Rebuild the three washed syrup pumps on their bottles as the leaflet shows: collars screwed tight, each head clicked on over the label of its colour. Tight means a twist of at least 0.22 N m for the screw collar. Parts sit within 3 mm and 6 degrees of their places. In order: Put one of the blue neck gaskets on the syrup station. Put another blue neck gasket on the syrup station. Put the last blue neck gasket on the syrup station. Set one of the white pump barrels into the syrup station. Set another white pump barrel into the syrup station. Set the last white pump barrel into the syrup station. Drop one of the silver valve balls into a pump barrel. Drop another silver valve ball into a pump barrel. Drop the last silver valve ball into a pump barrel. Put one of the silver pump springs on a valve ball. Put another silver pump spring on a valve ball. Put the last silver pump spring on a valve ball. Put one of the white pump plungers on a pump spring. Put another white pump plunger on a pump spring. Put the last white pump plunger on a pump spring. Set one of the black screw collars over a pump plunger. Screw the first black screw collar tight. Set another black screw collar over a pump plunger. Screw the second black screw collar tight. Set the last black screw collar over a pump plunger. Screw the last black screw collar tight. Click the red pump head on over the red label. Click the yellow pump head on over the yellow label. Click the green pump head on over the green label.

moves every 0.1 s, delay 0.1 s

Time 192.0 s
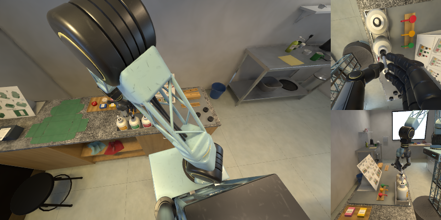C555 R437673369514598511508488599006t500484676i530508677m500513679r470509677e482522301

R499512500
R501513500
R501512500
R500510500
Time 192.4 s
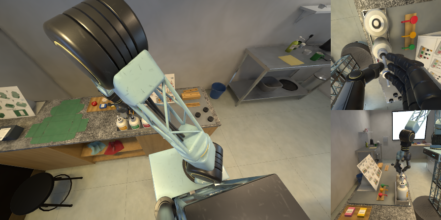C555 R436678369515598512507487599006t500484676i530508677m500513679r470509677e478525302

R500508500
R500505500
hold
hold
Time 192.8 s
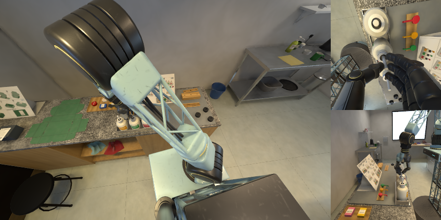C555 R436681369515598512507487599006t500484676i530508677m500513679r470509677e476526303

hold
Rt500502500m500495499
R500501500t500501500m500499500
Rt500499500i500501500m500501500r500501500
R501500500
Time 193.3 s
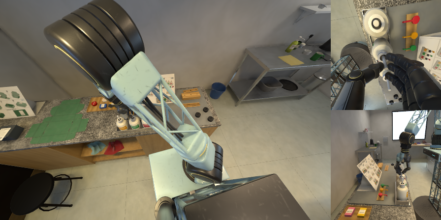C555 R436681369514598512507487599008t500483676i530508677m500514680r470509677e475526303

R501494500t500499499i500502500m500501499r500502500
R502489500t500498499i500502500r500502500
R507484501500500501500t500494500i500506500m500505499r500506500
R516483503t500491500i500511500m500508499r500511500
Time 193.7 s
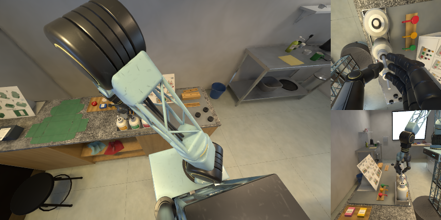C555 R436679369514598512507487599010t500482676i530510677m500516679r470510677e477525302

R534489507499500501500t500489500i500514500m500510499r500514500
R549498509499499501500t500489500i500515501m500510500r500514501
R558505511499499502500t500489500i500514501m500511500r500513501
R560507511499498502500t500488500i500513500m500511500r500512500
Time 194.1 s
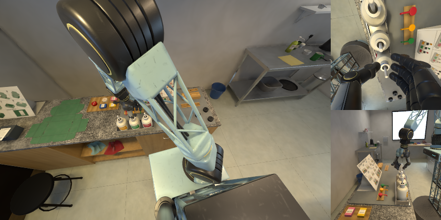C555 R449675371513599511507488599030t500472676i530523678m500525678r470523678e486520303

R560507511t500488500i500512500m500511500r500512500
R560508512499499501500t500488500i500512500m500511500r500512500
R560509511498499501500t500492500i500508500
R560509512t500496500
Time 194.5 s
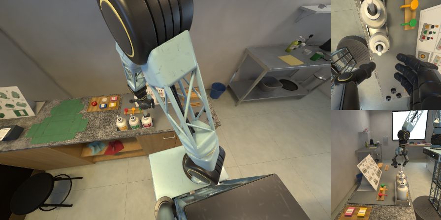C555 R474678376510599511505489599055t500459676i530538678m500538678r470538678e498516309

R557509511499500501500
R553509510499499501500e519499517
R550509510499499501500
R548509509
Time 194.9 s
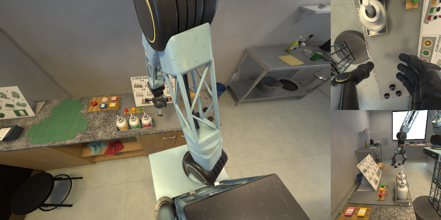C555 R498682381508599509504491600063t500455676i530542678m500542678r470542678e508515317

R549510510500499501500e518503519
R553511510499499501500e514505520
R557512511499499501500e513507523
R558513513e514509526
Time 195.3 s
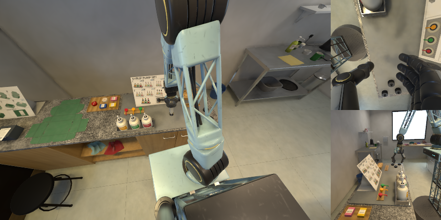C555 R519687385506600508503492600063t500455676i530542678m500542678r470542678e516516326

R559514512500499501500e515511528
R558515512499499502500e516513530
R557516512e516516531
R558517512499499501500e516518533
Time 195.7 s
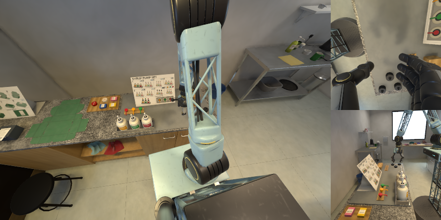C555 R544693390504600506502493600063t500455676i530542678m500542678r470542678e523520338

R556517511500499501500e514521534
R552518510500499501500e520521533
R548520510500499501500e530520530
R544522509499499501500e536520527
